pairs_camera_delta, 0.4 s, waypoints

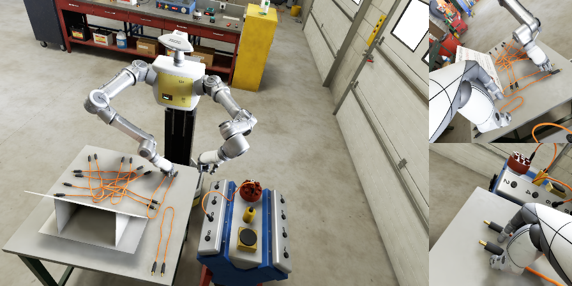R -285 180 1517, -10 62 78, 95 30 -12, 15, tips 15 29 134, 16 73 135, 7 47 80, -11 44 71. L -36 127 1140, -10 72 69, 99 17 -2, 15, tips 15 -28 134, 16 -73 136, 7 -47 80, -11 -44 71. Base. Camera 1200, 14 -73 -66

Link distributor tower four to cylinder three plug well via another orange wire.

R: position x=+0 y=+3 z=+4 rotation rx=-0.1 ry=+0.1 rz=-0.1 grip=-1 thumb thumb_x=+0 thumb_y=+1 thumb_z=+0 index index_x=+0 index_y=+0 index_z=+0 middle middle_x=+0 middle_y=+0 middle_z=+0 ring ring_x=+0 ring_y=+0 ring_z=+0 | L: position x=+1 y=+0 z=+0 thumb thumb_x=+0 thumb_y=+1 thumb_z=+1 index index_x=+0 index_y=+0 index_z=-1 middle middle_x=+0 middle_y=+0 middle_z=-1 ring ring_x=+0 ring_y=+0 ring_z=+0 | base forward=+0 left=+0 turn_left=+0.0
